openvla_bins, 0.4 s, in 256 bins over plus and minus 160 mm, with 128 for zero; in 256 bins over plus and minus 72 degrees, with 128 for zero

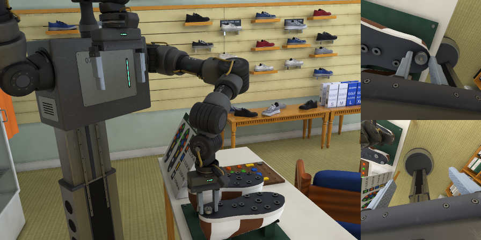R -141 -95 660, 5 96 28, -65 24 -72, 110. L 84 266 825, 5 96 28, -97 11 -20, 34. Base. Camera 1442, -5 -96 -28

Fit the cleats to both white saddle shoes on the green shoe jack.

128 128 128 128 128 128 255 128 128 128 128 130 128 0 128 128 128
